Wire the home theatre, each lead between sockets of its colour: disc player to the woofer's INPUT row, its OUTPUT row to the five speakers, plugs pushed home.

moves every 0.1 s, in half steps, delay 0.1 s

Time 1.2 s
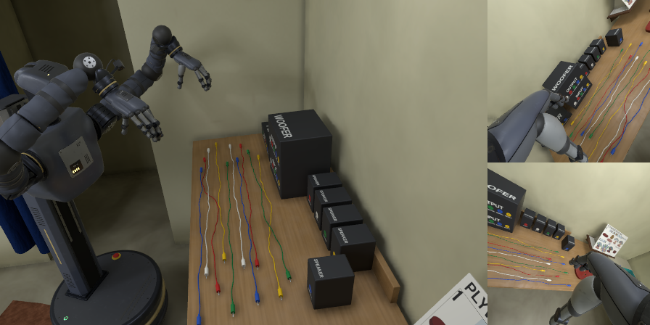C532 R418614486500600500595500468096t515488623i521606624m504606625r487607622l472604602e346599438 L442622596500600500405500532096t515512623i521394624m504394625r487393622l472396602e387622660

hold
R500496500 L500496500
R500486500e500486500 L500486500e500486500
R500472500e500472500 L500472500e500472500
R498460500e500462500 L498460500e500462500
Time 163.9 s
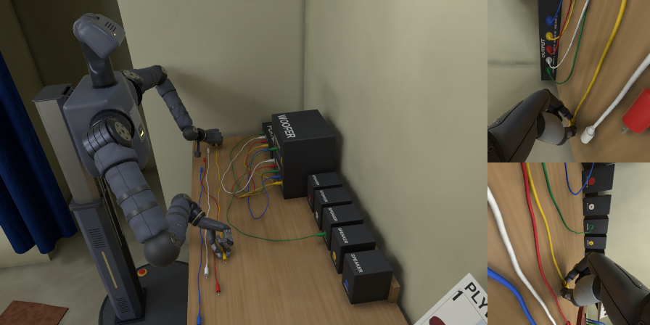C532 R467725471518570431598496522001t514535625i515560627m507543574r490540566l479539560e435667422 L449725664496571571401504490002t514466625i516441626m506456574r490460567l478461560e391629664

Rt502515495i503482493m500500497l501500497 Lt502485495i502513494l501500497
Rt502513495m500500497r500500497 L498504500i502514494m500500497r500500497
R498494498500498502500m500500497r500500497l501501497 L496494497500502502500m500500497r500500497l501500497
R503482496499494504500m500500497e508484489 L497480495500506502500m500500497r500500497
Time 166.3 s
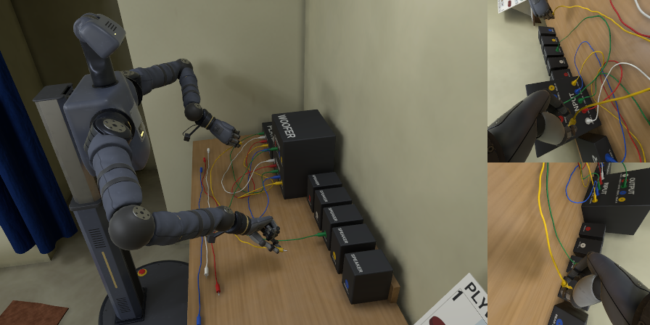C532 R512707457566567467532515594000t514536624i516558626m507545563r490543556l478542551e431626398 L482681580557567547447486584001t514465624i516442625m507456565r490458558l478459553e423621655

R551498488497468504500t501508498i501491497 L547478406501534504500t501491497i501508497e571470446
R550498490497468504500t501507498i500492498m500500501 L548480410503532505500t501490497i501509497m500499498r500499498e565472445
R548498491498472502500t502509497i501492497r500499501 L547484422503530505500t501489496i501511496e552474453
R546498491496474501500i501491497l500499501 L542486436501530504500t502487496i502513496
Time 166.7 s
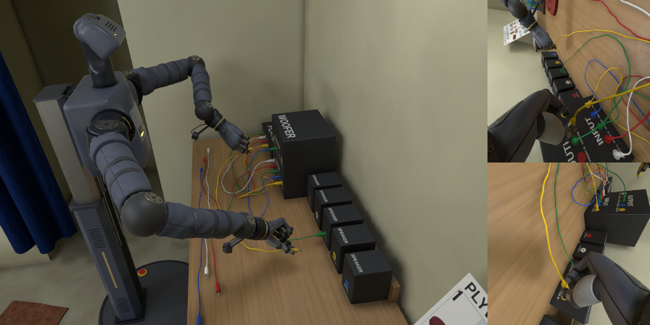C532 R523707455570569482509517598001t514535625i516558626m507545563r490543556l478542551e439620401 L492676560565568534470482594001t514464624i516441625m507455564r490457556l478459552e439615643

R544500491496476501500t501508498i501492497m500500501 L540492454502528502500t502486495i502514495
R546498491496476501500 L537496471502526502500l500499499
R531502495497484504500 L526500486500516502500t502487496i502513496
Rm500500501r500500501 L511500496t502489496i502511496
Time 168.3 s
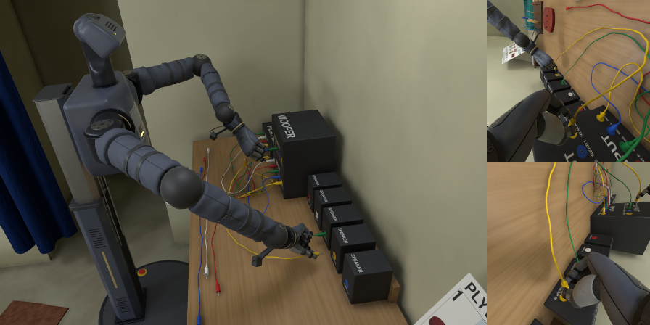C532 R539713455572570494490520598001t514535625i516558626m507545565r490542558l478541552e458614415 L507681551567571523488480597001t514464624i516441626m507456565r490458557l478459552e448612634

R528516502e515530519 L530516503e513496484
R524506502e514520516 L524506504
R520502501e508514511 L520500501
R516498502e505510507 L516500502
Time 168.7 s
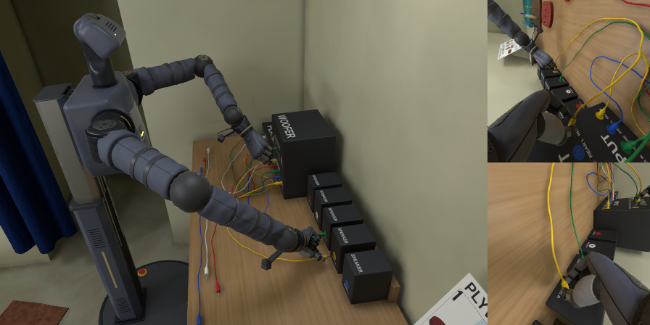C532 R545716455572570494490520598001t515535625i516558626m507545565r490542558l478541552e461621419 L514684551566572523488480597001t514464624i516441626m507456565r490458557l478459552e450612630

R512498502e507506507 L512500502
R510498502e505502507 L510500502
R510500500e505506507 L508500501
R506500501
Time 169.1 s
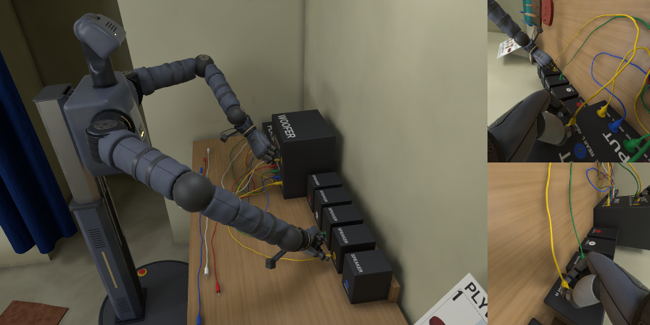C532 R548716455572570494490520598001t515535625i516558626m507545565r490542558l478541552e462622421 L516684551566572523488480597001t514464624i516441626m507456565r490458557l478459552e451611629

L504498501t500493498i501507498
Rt500508498 Lt500492497i501509497
Lt500490497i502510497m500499499r499499499l501500499
Lt500489496i502511496
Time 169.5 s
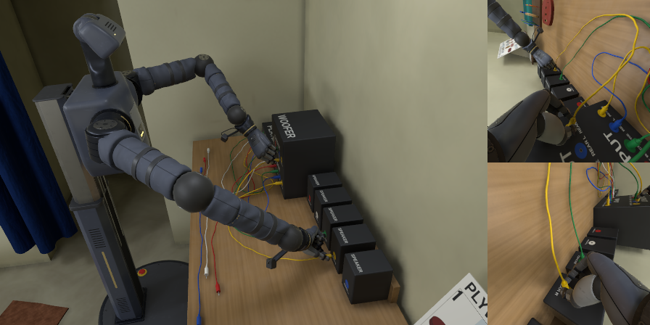C532 R548716455572570494490520598001t515535625i516558626m507545565r490542558l478541552e463622422 L516684551566572523488480597001t515464624i516441625m507456565r490458557l478459552e451611629

Rt500511497i502490497 Lt500486495i502514495
Rt501518494i503483494l501500501 L502502502500500498500t502476490i504524489
Rt502527488i505473488 L504502503t505465482i507534481
Rt502524490i504475489m500500499r500501499l501501499 L504502503500500498500t505465482
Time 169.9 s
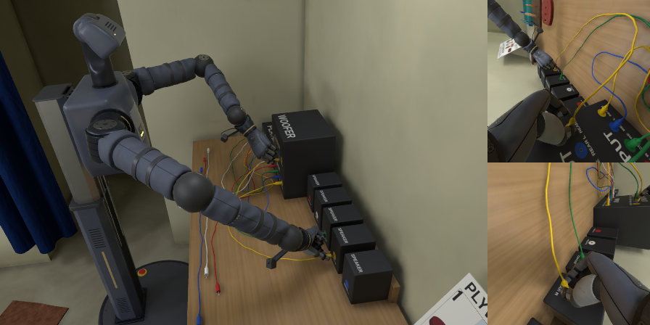C532 R548716455572569494490520598000t514536625i516558626m507545565r490542558l478541553e463622421 L516684552566571523488480597000t514463624i516442625m507455564r490457557l478459551e451611629

R504500501t502520492i504479491m500500498r500501498 L506502503m500500499
R508500501t502517494i503481493l500501498 L508502503500502500500
R510500500500498500500t502520492i503478491 L510500504i507534480r500500499
R514502498500496500500t503525489i505474488 L517502507500504500500
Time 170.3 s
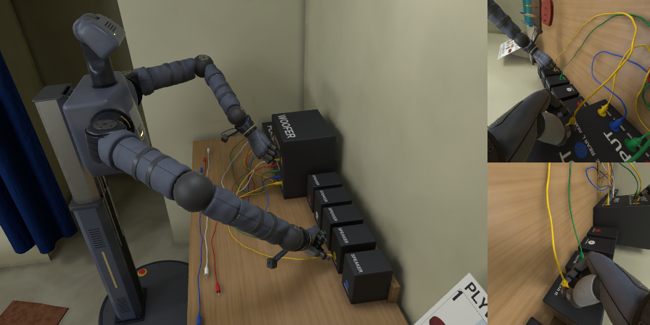C532 R549716455572569494490520598000t514537624i518558626m507545563r490543557l478542551e463622422 L517684552567571522489480597000t514463624i516442625m507455563r490457557l478459551e451612629

R520504499500494500500t503528487i502471485e508516513 L525504508500508500500
R528502502500492500500t504531485i503467483e506522515 L527504510500510500500
R530502501498492500500t506534482i507465480e511520520 L532502513500508498500
R528502500498494498500t505535481i506463479 L533502511
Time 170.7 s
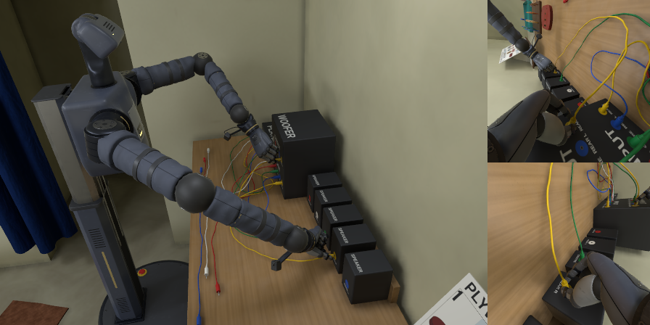C532 R551716455572570497485520597000t514537624i517558626m507545563r490543556l478542551e464625424 L518684552568571518495480598000t515463624i517442625m507455563r490457556l478459551e451609629

R528502500500498498500t505535482i507462478
hold
R526500502 L523504510
L523504510
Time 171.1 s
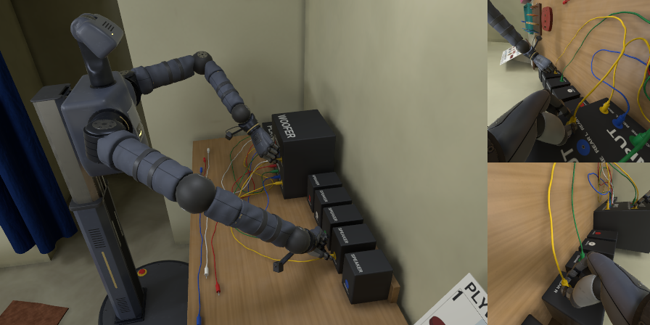C532 R551716455572570499482520596000t515538624i517558626m507545563r490543556l478542551e464626425 L520684552568571517496481598000t516462623i517442625m507455563r490457556l478459551e451608628

R521502505500508498500 L513504506
R513502506499514496500 L502502502
R513502508489512494500 L498502500
R515500508477504494500
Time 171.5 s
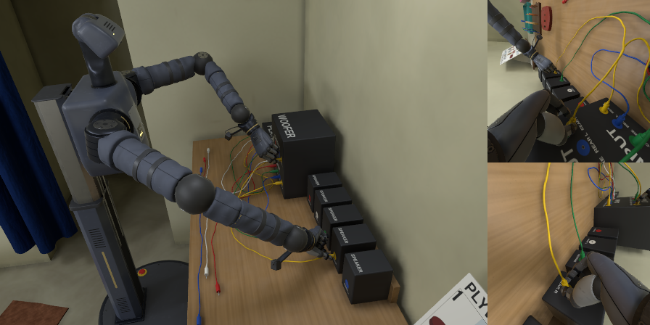C532 R551716455572569494488521597000t515537624i516558626m507545563r490543556l478542551e464625423 L519684553568571518495480598000t516462623i516442625m507455563r490457556l478459551e451609629

R517498509470500495500
R521500507470498497500
R520500503488500498500
R516498500512500500500 Lt505466482l500499500
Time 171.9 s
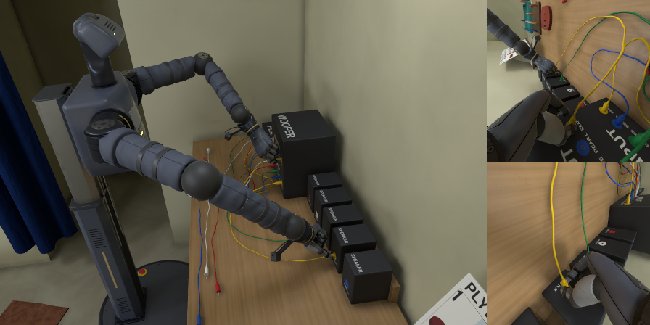C532 R552716456574565482488539591000t516537624i516557626m507545563r490543556l478542551e467619427 L519684553568571518495480598000t515462623i516442625m507455563r490457556l478459551e451609629

R515498496528500500500
R513498496532502501500 Lt505469485i506531484
R512498498522502501500 Lt504474488i505526487m500500499r500499499l500500499
R512498500 Lt503482493i503519492
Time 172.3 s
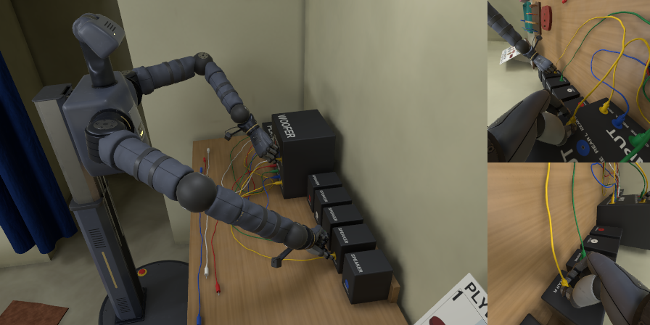C532 R552716456572569493488522597000t515537624i516558626m507545563r490543556l478542551e464624424 L519684553568571518495480598000t515463624i516442625m507455563r490457556l478458551e451609629

Lt503484495i503517494
hold
Lt503484494
hold
L504504501
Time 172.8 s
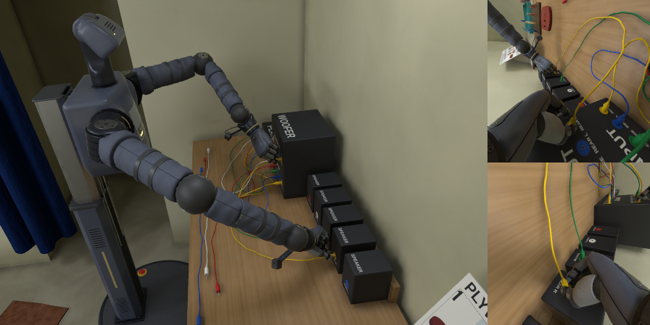C532 R552716456572569495488520597000t515537624i516558626m507545563r490543556l478542551e464626424 L519684553568571518495480598000t515463624i516441626m507455562r490457555l478458550e451609629

L506504501
hold
Lt502480492i503520491m500500501l501500501
Lt503476490i504524489r500500501
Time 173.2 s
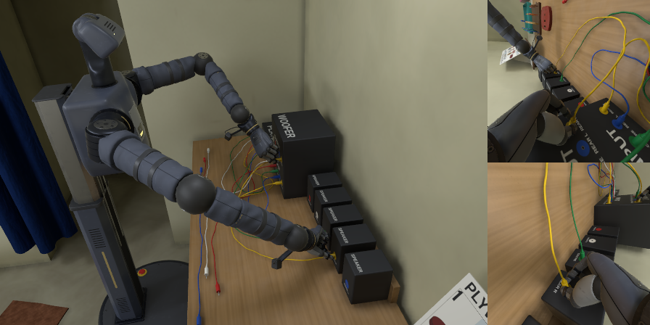C532 R552716456572569494488520597000t515537624i516558626m507545563r490543556l478542551e464626424 L519684552568571518495480598000t516463624i516441625m507455562r490457555l478458550e451609629

Lt503473488i505527487
R510498502 Lt504468484i506531483
R504498501 L502502500t505465481i507534480
R500500500
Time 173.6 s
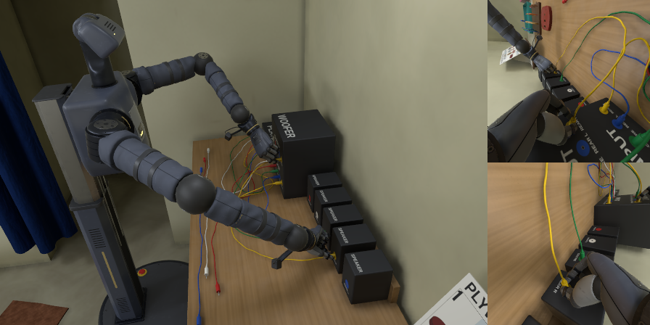C532 R552716456572569494488520597000t515537624i516558626m507545563r490543556l478542551e464626423 L519684552568571518495480598000t516463624i517442625m507455563r490457556l478458551e451609629

R498500500500500498500
R496500501t503522491i504476489 L500500500t503478491i504522491
Rt501504499i501496499 Lt500496499i501504499
Rt501499500i500501500 Lt500501500i500499500
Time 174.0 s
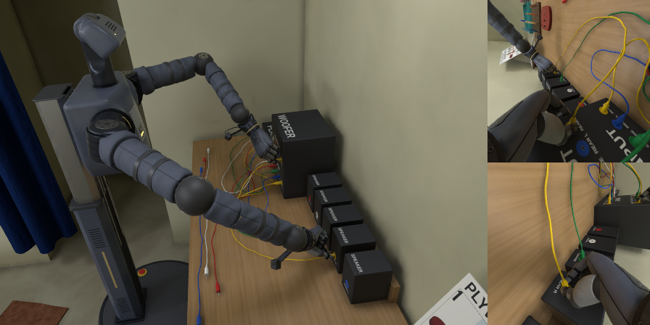C532 R551716456573568495488520597000t515537624i516558626m507545563r490543556l478542551e463626422 L519684552568571518495480598000t516463624i516441625m507455563r490457556l478458551e451609629

Rt500498500i499503500 Lt500503500i500498500
Rt500497499i499503499 Lt500503500i500497500
Rt500495499i499506499m500500502r500499501l500499501 Lt500506500i500495500m500501502r500501501l500501501
Rt500494500m500498504r500500503 Lt500506500i499495499m500499504r500500503l500500503
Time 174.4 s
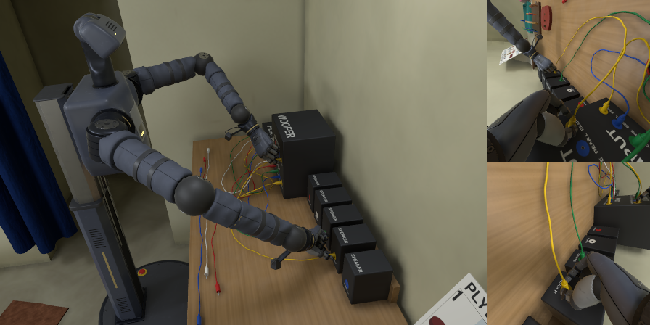C532 R551716456573568495488520597004t515533624i516561626m507545563r490543556l478542551e463625422 L519684552568571518495480598005t516466624i516438626m507455563r490457556l478458551e451609629

Rm499499507r500498506l501498505 Li499498499m500500505r500501504l501502505
Rm499500504r500499503l500499503 Li499500500m499500506r500501503l500501503
Rt501500500m500500502r500497504l501499506 L500500500m499500504r500502506l501502505
R498494500i500499500m500500502r500498503 L498496500m500502504
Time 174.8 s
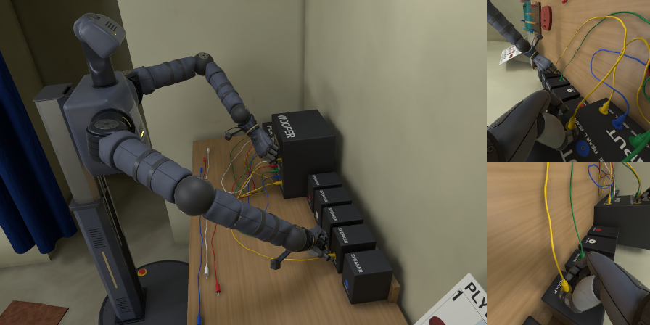C532 R551716456573568495488520597012t514528624i515566625m506543569r490541561l478540555e463625422 L519684552568571518495480598012t516471624i515435625m506455569r490458561l478460555e451609629

R492484499l501499504 L492484501m500501504r500502503l501501503
R482476497500502500500t500501500i500498500m500501505r500501503 L483474503i500502499r500501502
R468476499500506500500t501511498i502488497m500501502r500501501l500499500 L474472512500496500500t501489498i502512497m500500501r500501500
R451482500502512498500t500501500i500498499m500500503r500501502l500500501 L462476524498488498500t500499500i500501500m500500501r500500501l500500501
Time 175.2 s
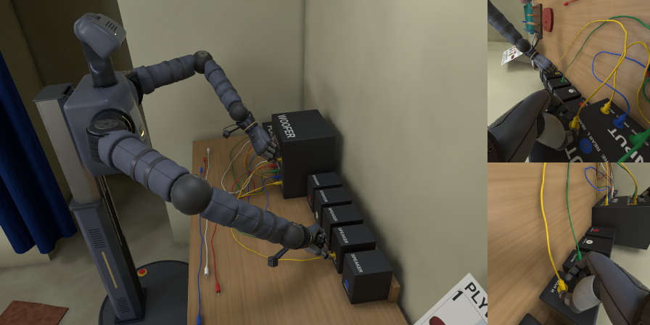C532 R549713455573568494490520597010t515529624i515565625m506543572r490540565l479539559e461623420 L517681553568571518495480598010t516471624i515436625m506457573r490460565l479461559e450607630

R437488502504520499500t501512497i502487496m500500499r500500499l500500499 L451488543498478498500t501488497i502511497m500500499r500499499l500500499
R429490503504528499500t499497501i499504501m500500501r500500501l500500501 L440498559498472498500t499503501i499496501m500500501r500499501l500500501
R426492507505532497500t500504499i500497499r500500499l500500499 L434506571497468495500t500496499i501504499m500500499r500499500l500500499
R426496507505534497500t499494502i498507503r500500501l500500501 L433512579497464495500t499506502i499494502m500500501r500500501l500500501e438534557
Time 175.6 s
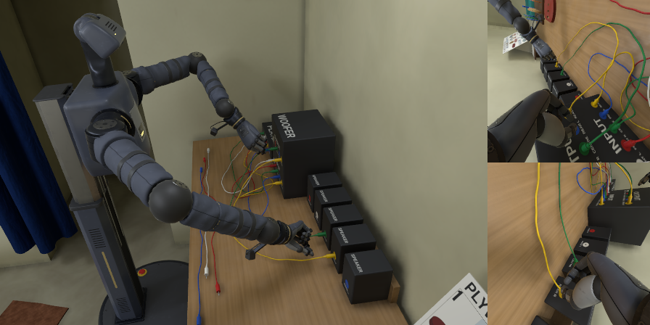C532 R535710455572568483506518598000t516536623i516557624m507544573r490540566l479539559e452619410 L506679563566570528478482596000t516465623i516442624m506457574r490460565l479461559e442611640

R426498505505536497500 L433516581497464495500e435532551
R429498503505536497500 L435518581497464495500e432532548
R429498503503536496500i500501500 L437520581497464495500e431530542
R428500505503538496500e466522487 L437524581499464496500e433526538
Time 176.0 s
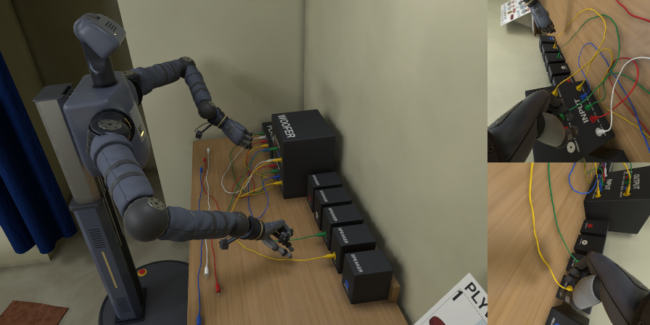C532 R519710456566567467533514594006t515532624i515562626m507544574r490540566l478539560e439624402 L491682581559569543453486587006t515469624i516439625m506457574r490460566l478461560e427619652

R430500505505538495500e475522492 L437526581499464496500e432522532
R429504503505536495500 L439528582499464496500e431520528
R431502503505536495500 L441528582497464495500e430514523
R429502503505536497500 L441530582497464495500
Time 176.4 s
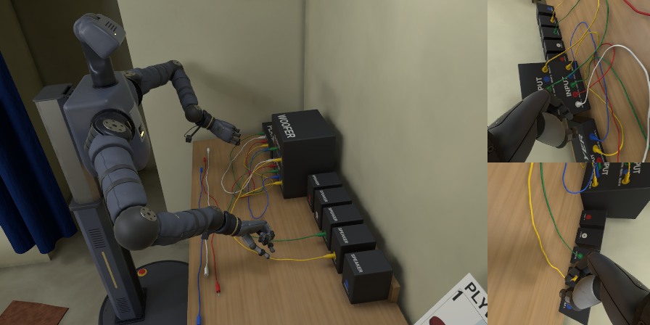C532 R503710456558566452557509581006t515531624i515562625m507544574r490540566l478539560e433628400 L477688600548568556431490572007t515469624i516439625m506457574r490460566l478461560e412623660

R429504503504536499500 L441532582497464495500
R429506503502538498500 L441534582499464496500
R431506503503538496500 L441534580499464496500
R431506503503536496500 L443536580497464495500
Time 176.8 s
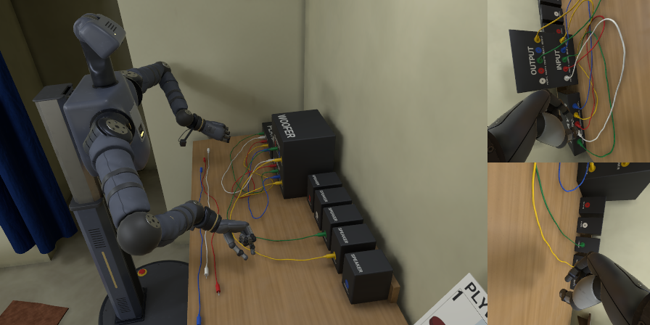C532 R487711456544567440577505563006t515531624i515562625m507544574r490540566l478539560e433633401 L463694618534568565414494551007t515469624i516439625m506457574r490460566l478461560e396625664

R431506503503536496500 L445540580497464495500
R431506503505538497500e512544524 L445542580497464495500
R431508501505538497500e512546528 L445544578497464495500
R431512501503538496500 L450548575499464496500
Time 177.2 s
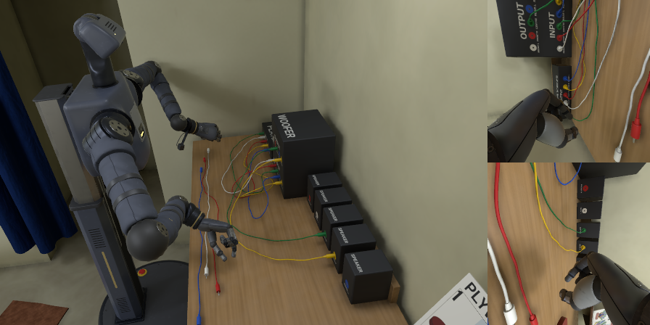C532 R471712457529569433592500540006t515531624i515562625m507544574r490540566l478539560e435642405 L451703635518569570403499526007t515469624i516439625m506457574r490460566l478461560e385624666

R431514501502536498500 L455550566498464498500
R439516503502534498500 L466548551496466497500
R455518503502528498500e461558518 L479542533497472495500e527518496
R469520501502522498500e426560507 L489536519498478498500
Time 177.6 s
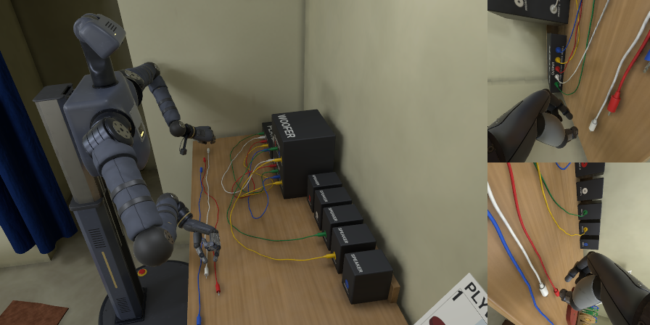C532 R457715457512570430599498515006t515531624i515562625m507544574r490540566l478539560e435653411 L441714648502570571400502501007t515469624i516439625m506457574r490460566l478461560e383625666

R482512497500512498500e439538501 L497518506
R492504497 L498506500500496500500
R500500500500500500500
R502500500
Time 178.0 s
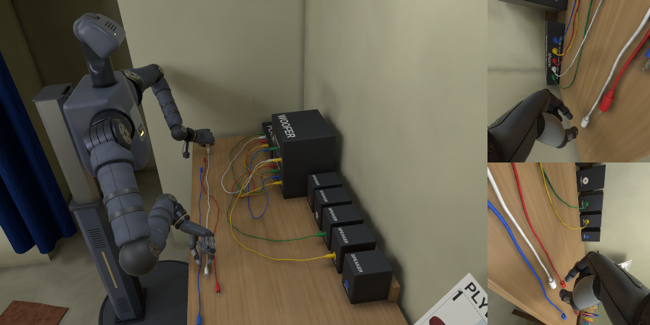C532 R453717457508571429600497507006t515531624i515562625m507544574r490540566l478539560e424661412 L440717650497571571400503493007t515469624i516439625m506457574r490460566l478461560e387627665

hold
hold
hold
L498498500
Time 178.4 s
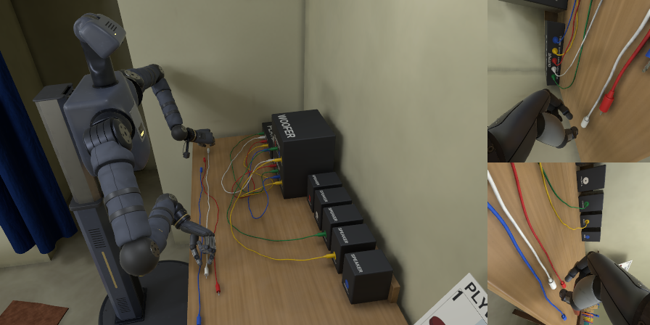C532 R453717457507571430600497507006t515531624i515562625m507544574r490540566l478539560e424661412 L440717650497571571400503493007t515469624i516439625m506457574r490460566l478461560e387627665

L498496500
L498498500
hold
hold
R500518498 L500518500
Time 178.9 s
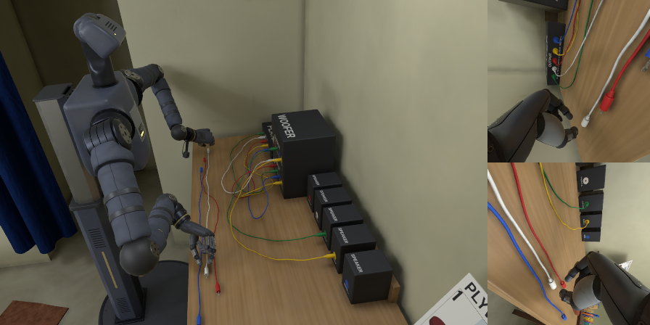C532 R453717457507571430600497507006t515531624i515562625m507544574r490540566l478539560e424661412 L440717650497571571400503493007t515469624i516439625m506457574r490460566l478461560e387627665

R500534498 L500536502500498500500
R500538500 L500538502
R502530502 L500530500
R500522500 L500520500
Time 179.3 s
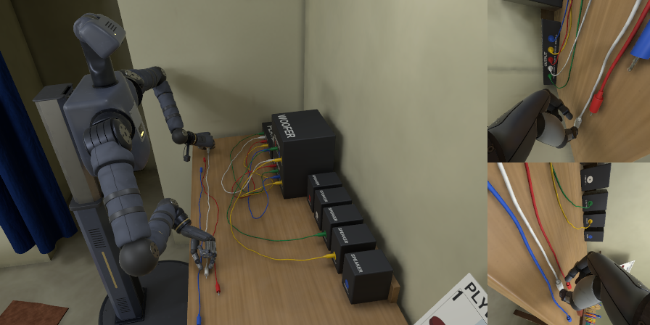C532 R454723457507570429600497507006t515531624i515562625m507544574r490540566l478539560e424663413 L440723650497571571400503492007t515469624i516439625m506457574r490460566l478461560e390631664

R500514500 L498512500
L498506498
Rt502500500 L500506500
hold
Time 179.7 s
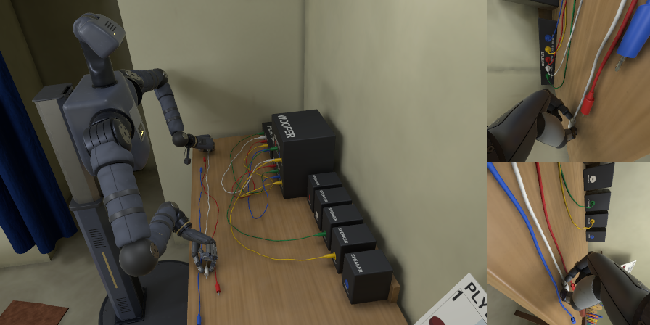C532 R454725457508570429600497507006t513532624i515562625m507544574r490540566l478539560e423664413 L440725650497571571400504492006t513468624i515438625m506457574r490460566l478461560e391632663

Rt502504500i500496500 Lt502496500i500503500
Rt502505500i501495500 Lt502495500i500504500
Ri501494500
Rt502505500i501493500 Lt502495500i501505500
R498506498t501503500i501492499 Lt502499500i501506500
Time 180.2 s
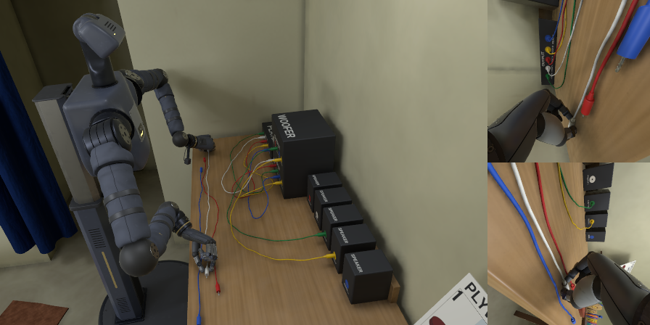C532 R454725457508570429600496507003t514534624i515561626m507544574r490540566l478539560e423664413 L440725650497570571400504492003t513466624i515439626m506457574r490460566l478461560e391633663

Rt501504499i501494498 Lt502497499i501504499
Rt502509497i502489496m500500498r500500498l500501498 Lt502491497i501509496m500500498r500500498l501500498
R498506498500502502500t503514495i503484494m500500497r500500497l501500497 Lt502486495i502513494m500500497r500500497
Ri503483493m500500497l501501497 L498504500t503486495i503515494m500500497l501500497
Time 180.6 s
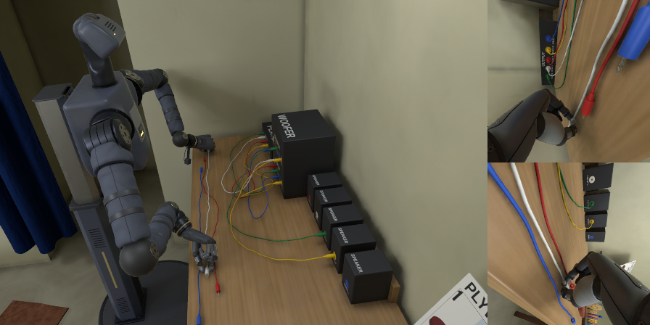C532 R454725457508571430600496507001t514536624i515560626m507544574r490540566l478539560e423664413 L440725650498570571400504492001t514465624i516441626m506456574r490460566l479461559e391633663

R498496500500498502500t502514495i503482493m500500497r500500497l501501497 L496494499500502502500t502487496m500500497r500500497l501500497
R502482502499494504500m500500497r500500497 L498480498499506504500t502488496m500500497r500500497
R516466513497486504500t502512496i503486495m500500497l500500498 L503458492502514502500t502490497i502513496m500500497r500500497l501500497
R531460523498478502500t501508498i501490497m500500497r500500497l500500498 L508444485502522502500t501494499i500508498m500500497r500500497
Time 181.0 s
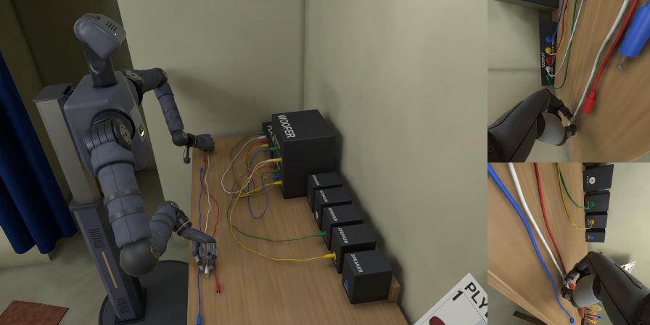C532 R454724457508570429600497509000t514536624i516558626m507544570r490540562l479540556e423664413 L440724650498570571400503494000t514463624i517441625m507456570r490460562l479461556e390631664

R542462531497470504500t501507498i501492498m500500497l500500498 L516438476503530505500t501495499i500506498m500500497l500499498
R549468536495464503500m500500497l500501498 L523436467503534505500m500500497r499499498
R553472539495462503500r499501499e533478499 L528438462503536505500m500499498
R553476539495464503500t502509498i502490497e533478499 L533442459503536505500t501493498l500499499
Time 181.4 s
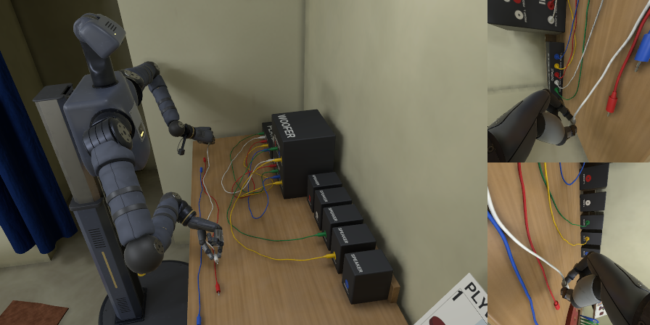C532 R463716464521569431596500529001t514535624i516558626m507544566r491540559l479540553e428660412 L444711645511569571401500515001t514465624i516441625m507456566r490460559l479460553e382623666

R555480539495464503500t501508498i501491497m500501499r500501499e529476498 L535448455503536505500r500498499
R555484539497462506500r500501499 L536452453504536503500t501491497i501508498m500500499l500499499
R557486539497462504500t501511497i501490497l500500499 L540454452504536503500t502490497i502509497m500500498r500499499l500499499
R557488539497464504500t502512496i502488496m500500499r500501499 L540458452503534505500t502489496i502511496r500499499
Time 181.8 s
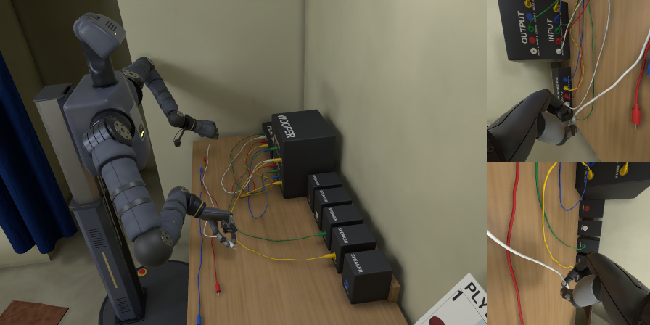C532 R475711472538567436584504554001t514535625i516558626m507545564r490541558l479541553e435655412 L452699635528568568409496541001t514464624i516441625m507455565r490458558l479459552e377619666

R557490537495464503500t502513496i502487496r500501499l500501499 L542460450503534505500t502488496i502513496
R559490538495462503500t502514495i503485495m500500499r500501499 L545462448503536505500t502486495i502514495r500499499l500500499
R559490538497462504500t502516495i503484494 L545464448503536505500
R559490536497464504500m500500499r500501499 L545466448503536505500
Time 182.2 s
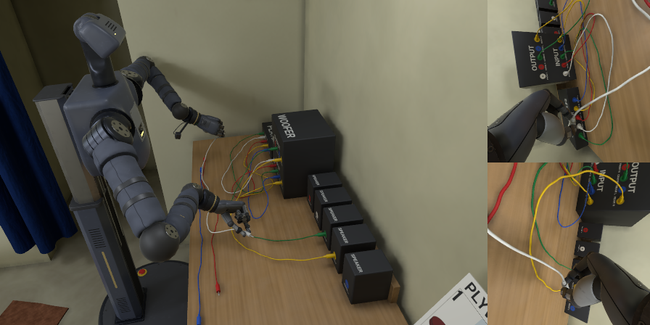C532 R489709481552566447566509575001t514536624i516558626m507545564r490542557l478542551e439650412 L462690624542567561423491563001t514464624i516442625m507455563r490457557l478458551e379618666

R557492535497464504500e528472502 L547466449503536505500i502513495
R559494538497462504500t502515495 L548468451503536505500
R561496536495462505500 L550470451503536505500e547494497
R562496534495462505500 L552472451503534505500e555488496
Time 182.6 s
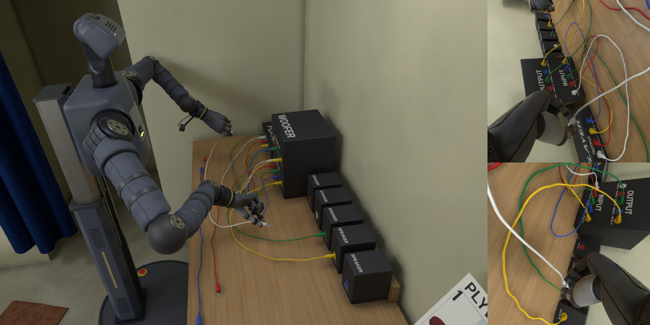C532 R502707490563567461542513590001t514536625i517557626m507545563r490543556l478542551e445645413 L472683612555567550443487581000t514464624i516442625m507455563r490457556l478458551e385618666

R562496534497462504500 L554476452503534505500e559484495
R562498534497464504500 L556478452503536505500
R562498532497464506500 L558480454503536505500
R562500528495464505500 L559484461503534505500
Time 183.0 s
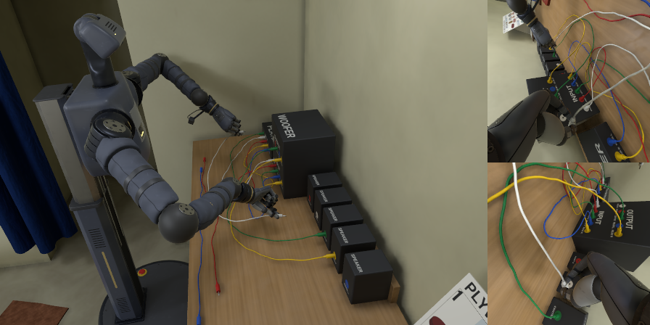C532 R515707498570568477516517597001t514536625i517557626m507545563r490543556l478542551e453639416 L484677601564568536466483592000t514464624i516442625m507455563r490457556l478458551e398615665

R555502521497468504500 L553492472501530504500
R545502513498474502500 L545496485502526502500t501488496i502512496m500500499
R525500506t503513495i502487495 L525498496t501489497i501510497
R508500501500496500500t502509497i500491497l500500499 L506498499500504500500t501494498i501506498
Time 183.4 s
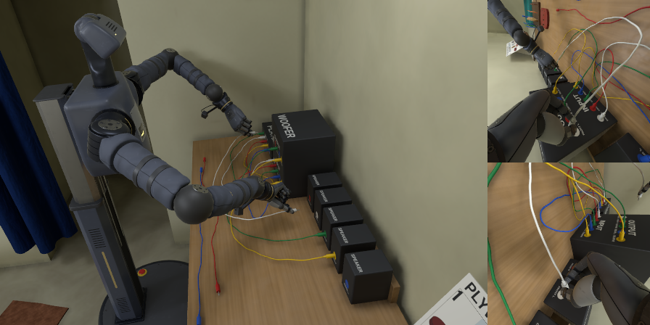C532 R528707503572569492492520598001t514536625i517557626m507545563r490543556l478542551e462631423 L496675594568569522488480597000t514464624i516442625m507455563r490457556l478458551e410610661

Rt502508498i500493498m500500501l500499500 Lm500500501l501500501
Rr500499501 Li501506498m500500502r500501501
Rm500499502l501499501
R500500500l501500501 Ll500500501
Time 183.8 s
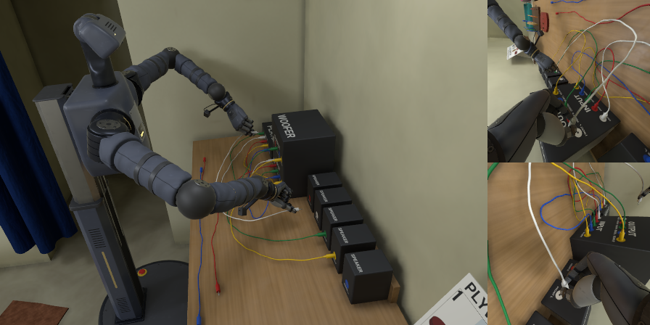C532 R529707503572569493490520598001t515535625i516559626m507545563r490543556l478541551e463629424 L497675594569569521490480597001t514465624i516441625m507455563r490457557l479459551e411609661

L500502500
hold
hold
L500500500
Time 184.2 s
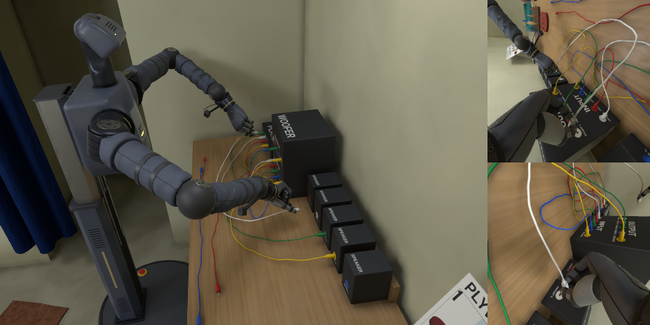C532 R529707503572569493491520598001t515536625i516559626m507544565r490542557l479541552e463629423 L497675594569569521490480597001t514464624i516441625m507455564r490458557l478459552e411609661

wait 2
R514516502500496502500 L516516502
R528534504499494504500 L532534503500498502500
R538538506499494504500 L540540504499498504500
R538536504499494504500 L540536504e540502480
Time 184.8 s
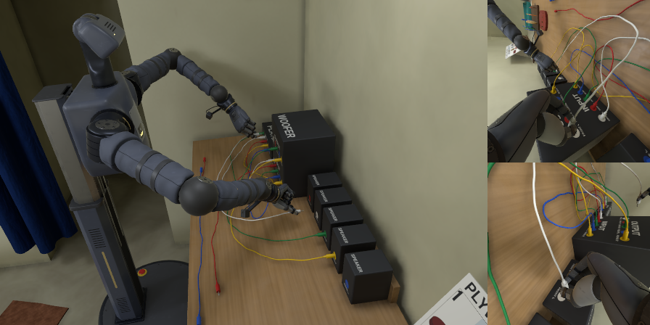C532 R531710504571570494488520597001t515536625i516559626m507544565r490542557l479541552e465629427 L500679595568570522489480597001t514464624i516441625m507455564r490458557l478459552e414610660

R534522501 L534524503
R528510500 L528512502
R522504501 L522504501
R518502501t500508497i502491497r500500501l500500501 L518500501
